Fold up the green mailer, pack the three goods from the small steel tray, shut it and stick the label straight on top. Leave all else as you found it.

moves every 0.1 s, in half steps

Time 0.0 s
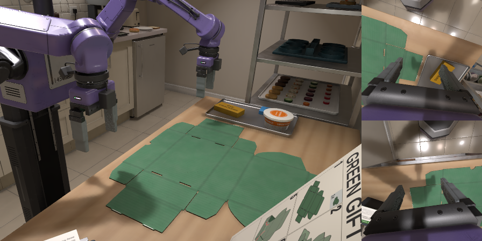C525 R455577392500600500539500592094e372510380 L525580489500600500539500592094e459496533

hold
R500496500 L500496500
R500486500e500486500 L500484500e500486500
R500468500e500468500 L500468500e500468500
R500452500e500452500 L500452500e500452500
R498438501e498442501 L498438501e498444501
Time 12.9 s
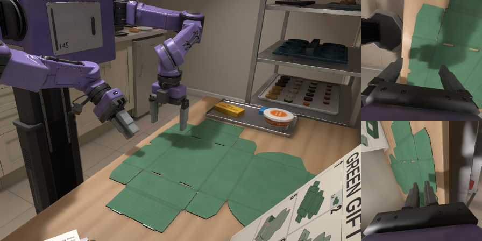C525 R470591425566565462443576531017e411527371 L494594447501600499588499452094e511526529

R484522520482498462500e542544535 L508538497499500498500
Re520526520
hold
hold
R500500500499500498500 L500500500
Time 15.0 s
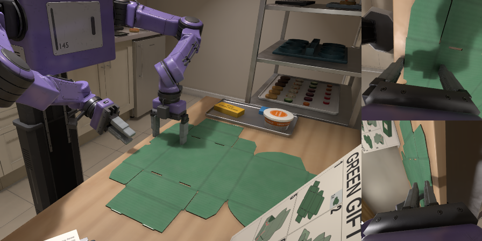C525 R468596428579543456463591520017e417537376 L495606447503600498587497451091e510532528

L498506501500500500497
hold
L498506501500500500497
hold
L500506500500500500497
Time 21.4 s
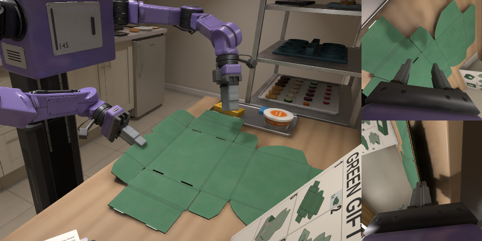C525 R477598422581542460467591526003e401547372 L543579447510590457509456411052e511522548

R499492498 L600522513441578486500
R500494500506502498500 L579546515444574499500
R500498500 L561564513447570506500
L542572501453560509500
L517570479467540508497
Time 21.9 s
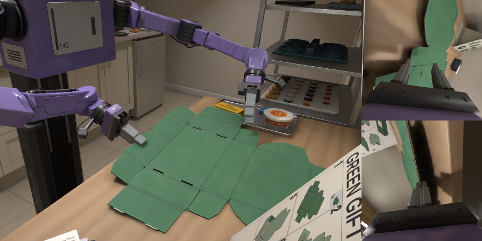C525 R477597422582541460468590528003e399547371 L558589449480569430471428437052e509536547

R499504498501500502500 L497562459481522503500
R500510500496500505500 L486548454491508501500
R501518504490500507500 L485536462497502499480
R505522511487496509500 L488522474
R505520511488494508500 L492512484500500500470
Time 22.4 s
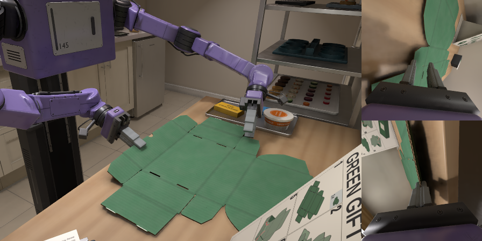C525 R477599421579542456465591524003e402549373 L557597443476565428468424443030e508542535

R507514510493494504500 L492504491
hold
hold
hold
hold
L495494503
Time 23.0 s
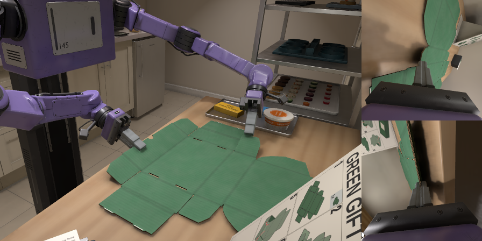C525 R477601422579542454464591522003e403550374 L557597443477565428468425443000e508542535

L498484516499502503511
L504472531
L509464539499500503540
L513464542501500502539
L509470532
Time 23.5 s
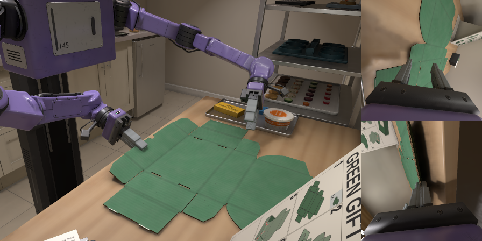C525 R478601422580541456464591521003e403549374 L558591449476565428468424443050e509539541

L506482520500500500500
hold
hold
hold
R497496499503498501500
R499490498506498498500
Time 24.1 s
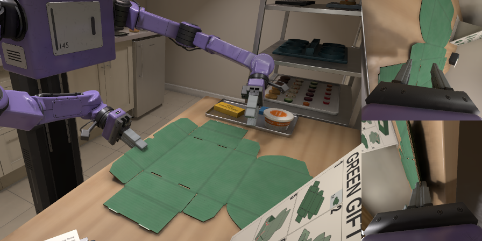C525 R478601422580541456464591521003e403549374 L559589451476564427468424443050e509538543

R498482497514498496500
R498476497519500492500
R497476495519500492500e466494484
R497480495516500492500e465500487
R498488497e474504493
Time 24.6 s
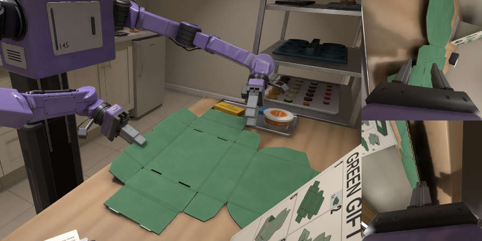C525 R477597422582542461468590529003e398548371 L559589451476564427468424443050e509538543

R499494498
hold
hold
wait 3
R497500499
R496500501
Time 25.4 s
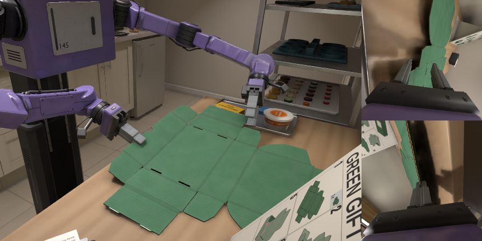C525 R477596421583541462469590531003e396548370 L559589451476564428468424443050e509538543

hold
hold
hold
L498508489
L493518478
L489530462
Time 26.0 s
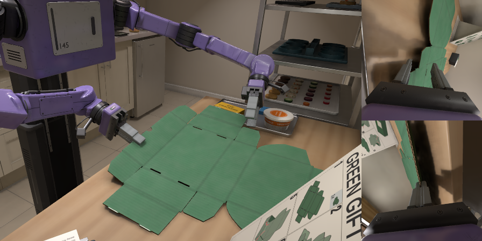C525 R476596421583541462469590531003e396548370 L559590450476564427468424443050e509539542

R500502500 L485538452
R501508502499502503500 L486538454
R502514503494502506500 L488532460
R502518503489500509500 L494520476
R502520506488500510500 L497510488500500500480
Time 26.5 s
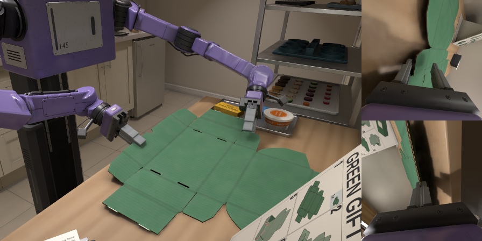C525 R477597422581541459468591527003e398549371 L556597441475564428469424443050e508542534

R502520506488500508500
R502520506488500508500
R501516504
hold
hold
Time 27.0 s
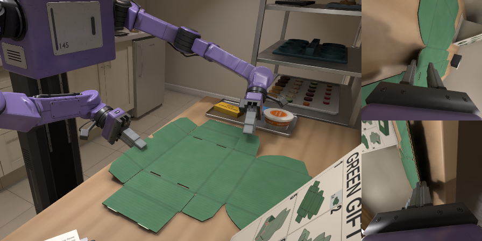C525 R477601422580541456465591521003e402551374 L556598441475564428469424443030e508542533

L500498500500500500470
hold
hold
hold
hold
hold
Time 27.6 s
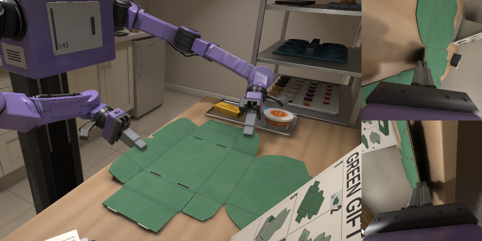C525 R477601423580541456465591521003e402551374 L556597441475564427468424444002e508542533

L494496502496510491500
L487490506488524479500
L477486515479546461500
L467486526471566449500
R499500498 L469494533468576440500
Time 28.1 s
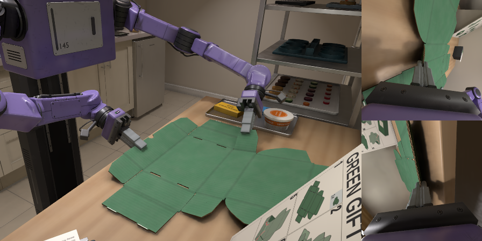C525 R477601423580542456464591522003e402551374 L554596442473561425447426458003e508543538

L471504533464578435500
L480512528462576432500
L489516524463574429500
L499516517463572426500
R499502498496498505500 L503516512462570424500
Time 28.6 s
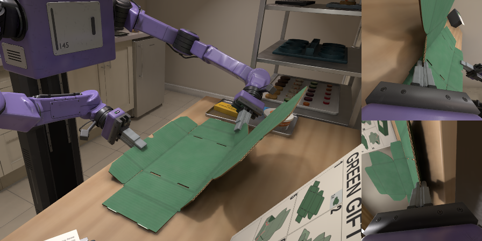C525 R477601423580541457465591522003e401551374 L550597447463555425411456511003e507545539

R499502498 L507512507463566422500
L508508502464562420500
L509504499465558418500
L507502496467556417500
L504498495468554415500
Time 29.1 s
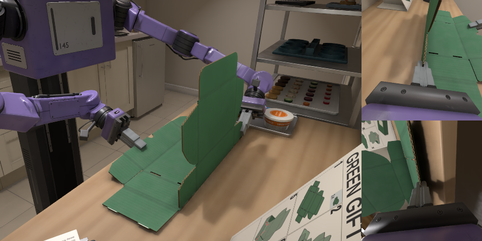C525 R477601423580541457465591522003e401551373 L552599448461555426417514554002e506545535

L498494494470552414500
L494490494471550412500
L488490496473546412500
L483488497477540422500
L482488498483534434500
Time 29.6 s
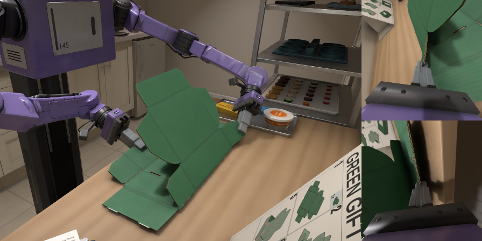C525 R477601423580542457464591521003e401551373 L551597447473561426463565567002e506546544

L483490499487528451500
R504500499501502504500 L483492499491522468500
R505498497507502510500 L490502499497512492500
R508494495513502520500 L496508498502498518500
R513488491523504535500 L502512499511484546500
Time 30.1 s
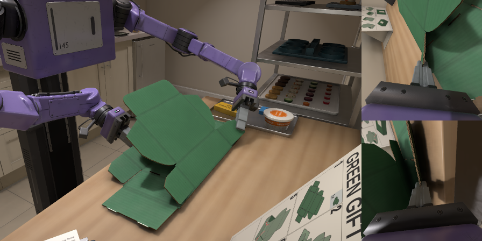C525 R476600423578546458460589523003e401550373 L550596447478563425480572566003e506546548

R517484489529504548500 L506512498515472567500
R518480488535504556500 L507510500521466579500
R519480490536504558500 L504510499527460585500
R521482488537504560500 L502510499533454583500
R523486487536502562500 L498508501537450581500
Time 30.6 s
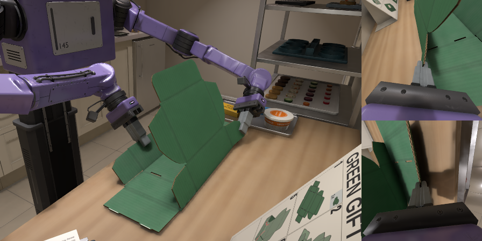C525 R480596421556578472433562540003e400542369 L552598448464557426435541564002e507545537

R524490486536502562500 L494508502539448577500
R524494486537502564500 L492504503539448575500
R526498488536502562500 L493500500537454564500
R526500488536502562500 L494498499530464552520
R521502488532502553500 L496498498519478533500
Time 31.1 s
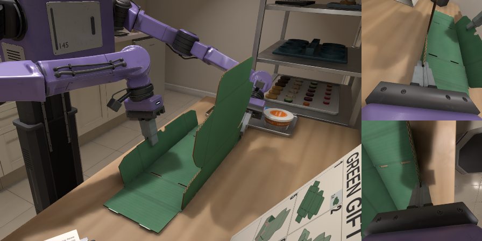C525 R484593418517598493415518550003e408537371 L551599448461556427409488539019e507545535

R516504492529502543500 L501498502
R508504495520502527500 L507488514504496507500
L519474528
L538464540503496498500
L555466533506492494494
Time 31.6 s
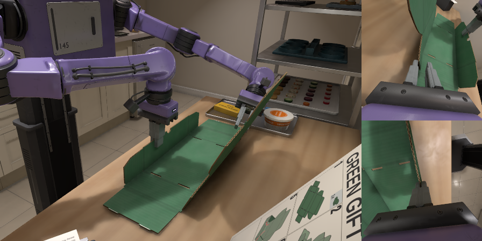C525 R487593416498600504414496551003e414536374 L553596452461556427408480533022e507543537

L570488497508486487500
L569516455513480484485
L533538426518480488500
L491546420523480495500
L461524451523478502500
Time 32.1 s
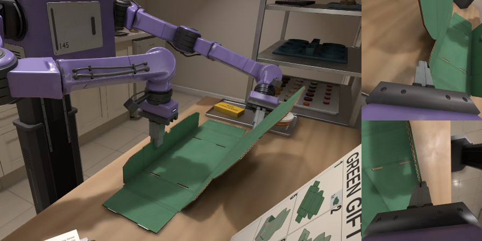C525 R487593416497600505414495551003e414536374 L563598445474566430404484521000e507540525

L450498490523474506500e509506597
L448476522523470509500
L432472528520454516500
L417474523515432526500
L406482507509416532500
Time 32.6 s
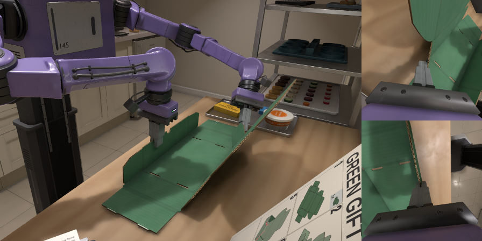C525 R487593416497600505414495551003e414536374 L551596446487575435404475491000e508540547

L407488489503410534500
L415494472499410532500e489502545
L428500456496408531500e494512509
L441506443495406529500e498526475
L459508431494400530500
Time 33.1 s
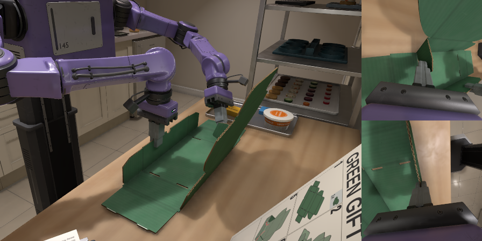C525 R487593416497600505414495551003e414536374 L536595443510575435431459441000e506540557

L473514419492394532500
L492516419489398531500
L505518425487412528500
L515518442488430522500
L517516457489446517500
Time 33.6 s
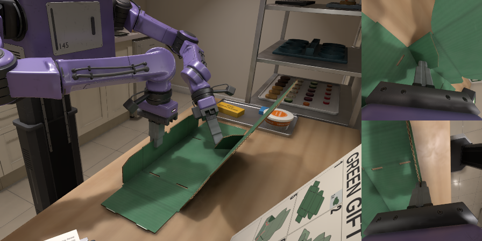C525 R487593416497600505414495552003e414536374 L533598427536576446495444417000e506548539

L514512474493464512500
L510508486
hold
hold
hold
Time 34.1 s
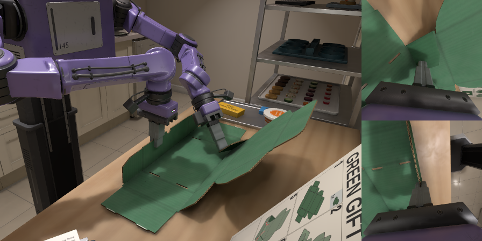C525 R487593416497600505414495552003e414536374 L535599424541577450511442419000e505549534

hold
hold
hold
L502502499
hold
hold
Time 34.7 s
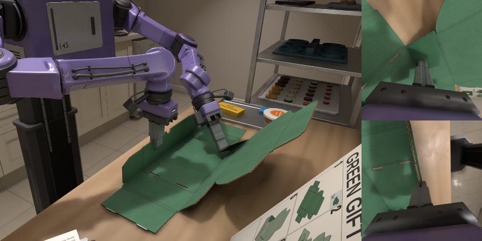C525 R487593416497600505414495552003e414536374 L535599424540577450511442419000e505549534

hold
L494478509
L486454519
L475422535501494504500
L465410549505486511500e517460537
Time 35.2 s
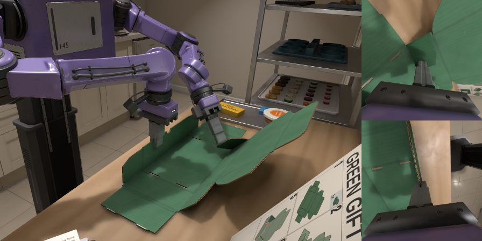C525 R487593416497600505414495552003e414536374 L534595425541577450511442419000e506547537

R499504503503498501500 L462422563508468523500
R499504503503496501500 L462450573514450536500
R499504503503494501500 L462474577518436546500
R501504502503494501500 L462484577520430549500
R501504502503494501500 L461490579521430551500
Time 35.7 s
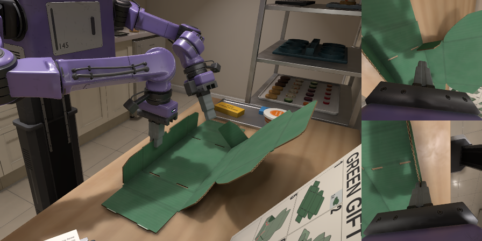C525 R486593416497600505414495550003e414536374 L525583440534589470550456425000e509540541

L457490583521432551500
L445494598523442550500
L435496612522454545500
L429506621524468540500
L434522618521478536500
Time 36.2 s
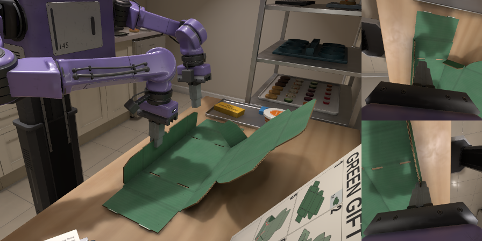C525 R487593416496600505413495549003e414536374 L514582460511599493584487447000e509536548

L457558583516486525500
L489590541510492515500e483540525
L531582496e491538489
R500504500503498501500 L563550465
L573518440
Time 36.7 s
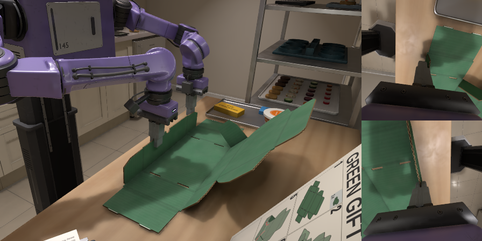C525 R487593416497600505413495549003e414536374 L513594468500600500588500452000e507542552

L564506419
L537502404
L508502396
L473502401
L446504414
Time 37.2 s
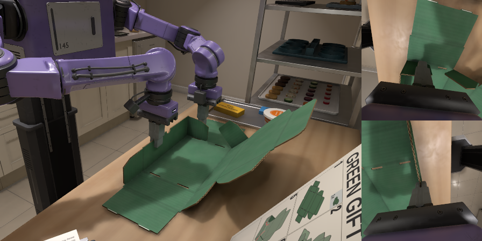C525 R487593416497600505413495549003e414536374 L520595451499600501588501452000e508541533

L433502439
L433502463
L441502484
L455498494
L474474498
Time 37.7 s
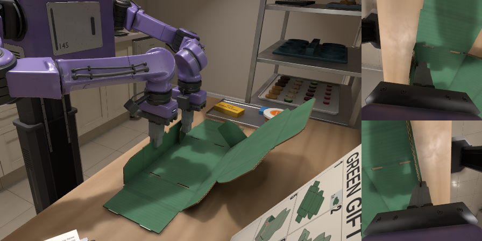C525 R486593416497600505413495548003e414536374 L508596442500600500588500452000e506543526

L494448502499500498500
L504428528496500486500
L509426561493500471500
R500500500506500498500 L509450602491500451500
R499494498511500495500 L510482628494502437500e508478622
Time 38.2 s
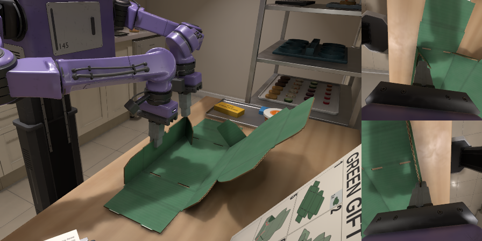C525 R486593416497600505412494548003e414536374 L508584450514599497587486452000e509537535

R498488497514500493500 L519520638505502425500
R497484495514500493500 L530548636518502419500
R497484495514500493500 L540566627531502415500
R497486492514500493500 L546576613539502417500
R498490494 L544576586538500430500
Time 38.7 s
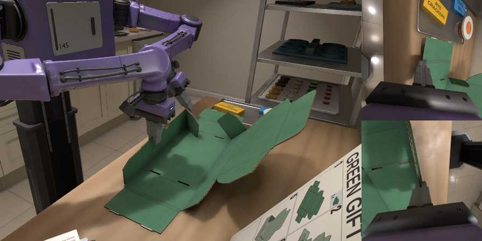C525 R486590415502599514412495547003e409537372 L514592476564576506567448446000e510532548

L538570554533498448500
L525550527520498468500
hold
L503510505504500495500
hold
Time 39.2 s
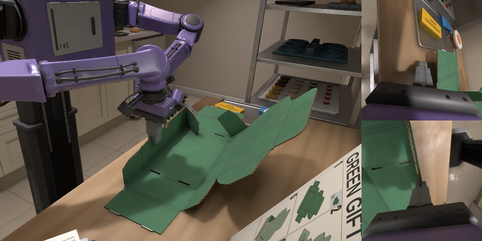C525 R486590415503599515412495547003e408537371 L519602483580557516554442439000e511532540

hold
hold
hold
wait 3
L535502491503510498500
L564498484505524497500
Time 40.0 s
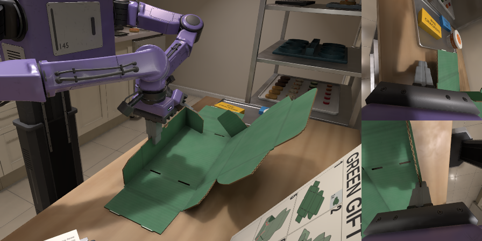C525 R486590415503599515412495547003e408537371 L519602483580557516553442438000e511532540

L561474487507548500500
R501502502 L533446492507568503500
R501506504498500504500 L505426489508582504500
R501514509493500507500 L491422482508586502500
R501520509489498509500 L486428471505588497500
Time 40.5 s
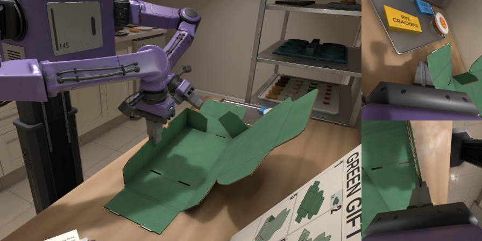C525 R486590415502599514413495548003e409537371 L526593481579559483522447418000e508527562

R501524509488498510500 L484438465503590493510
R501526509488496510500 L484446461499590491509
R501524509489496509500 L488454456497590488507
R500518507493496507500 L498464446491590487500
L516474437486588485514
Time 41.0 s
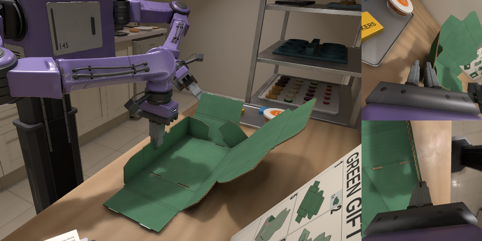C525 R487593417497600505413495549003e415536374 L524582472558554439466448421017e497522584

L534486425480588487500
L552494415473586489518
R498514501 L567506413471586493500
L577518413469582496519
L579526417471576503500
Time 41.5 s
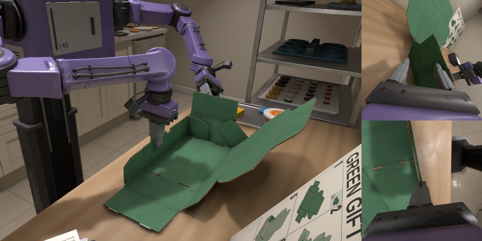C525 R487593417497600505413495549003e415536374 L532581457520540410429443459063e500525578

L576530419470568505526
L562526423474558505500
L545522430478548503500
L532518436481538500500
L525516440483534499500
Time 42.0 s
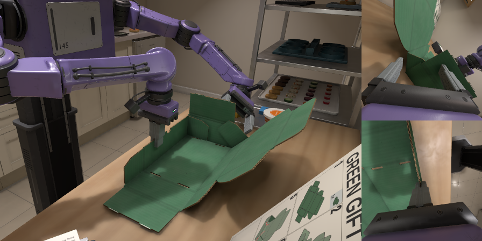C525 R487593417497600505413495549003e415536374 L546586441474521406422438508094e508539548

L517514453487524499500
hold
hold
hold
hold
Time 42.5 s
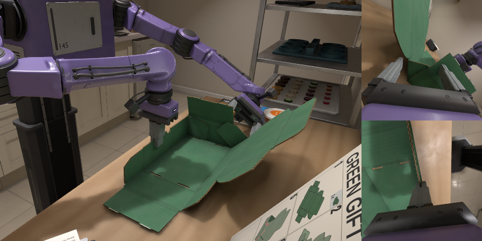C525 R487593417497600505413495549003e415536374 L547587436463515408424439521094e507544531

L504504495502498499500
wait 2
L507496488496500479500
L507486481491504461500
L508476476487506444500
L505474475486506442500
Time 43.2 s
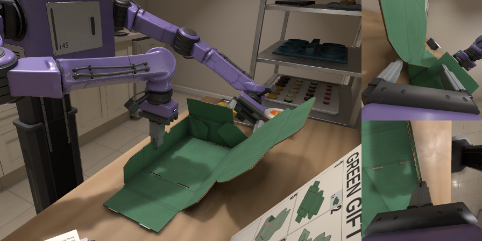C525 R487593417497600504413495549003e415536374 L548586434463516408417449524094e507543531

L493478483488504456500
L478482493492500474479
R498514504 L467488500496500486500
L461492506499500491460
L457492507498502494460
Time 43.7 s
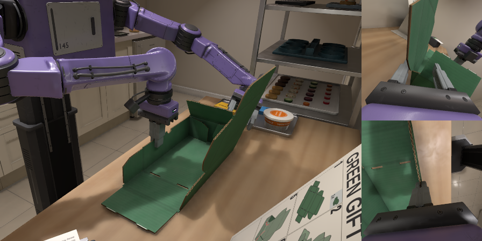C525 R487593416497600504414495550003e415536374 L544581433465518408409472529044e509540539

L464498507501500497487
L468506495504498509500
R499514503 L473516484510496522505
L476526478515494531500
L481534474521494532505
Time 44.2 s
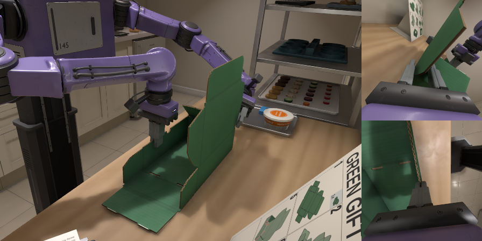C525 R487593416497600504413495550003e415535374 L540582434466519408409467526036e509539543

L487538480527494530500
L497540488530492528512
L496552493535492527500
L502548496533486524500
L501546502525472510500
